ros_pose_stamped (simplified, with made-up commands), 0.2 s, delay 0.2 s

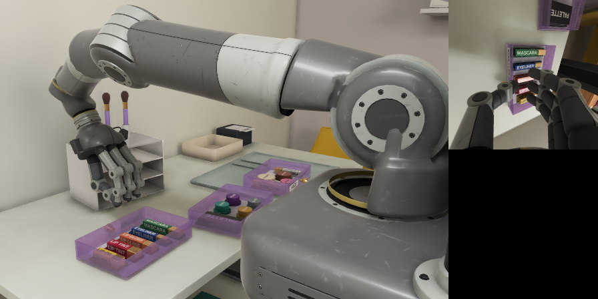R 664 -86 102, -51 -4 -86, -86 -8 51, 16, tips 0 -21 176, 30 18 178, 0 19 178, -30 19 178. Base. Camera -69 484 460, 58 -77 -26, -79 -61 1
pose: {position: {x: 0.6638, y: -0.0861, z: 0.1021}, orientation: {x: 0.712, y: -0.650, z: -0.179, w: 0.193}}
gripper: {position: 0.0160}
thumb: {thumb_x: 0.0000, thumb_y: -0.0206, thumb_z: 0.1758}
index: {index_x: 0.0303, index_y: 0.0180, index_z: 0.1777}
middle: {middle_x: 0.0000, middle_y: 0.0187, middle_z: 0.1781}
ring: {ring_x: -0.0303, ring_y: 0.0188, ring_z: 0.1784}
base: {forward: 0.0000, left: 0.0000, turn_left: 0.000}

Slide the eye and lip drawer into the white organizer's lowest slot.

pose: {position: {x: 0.6696, y: -0.0843, z: 0.0991}, orientation: {x: 0.713, y: -0.652, z: -0.174, w: 0.191}}
gripper: {position: 0.0162}
thumb: {thumb_x: 0.0000, thumb_y: -0.0203, thumb_z: 0.1765}
index: {index_x: 0.0303, index_y: 0.0179, index_z: 0.1777}
middle: {middle_x: 0.0000, middle_y: 0.0188, middle_z: 0.1782}
ring: {ring_x: -0.0303, ring_y: 0.0187, ring_z: 0.1784}
base: {forward: 0.0002, left: 0.0000, turn_left: 0.000}
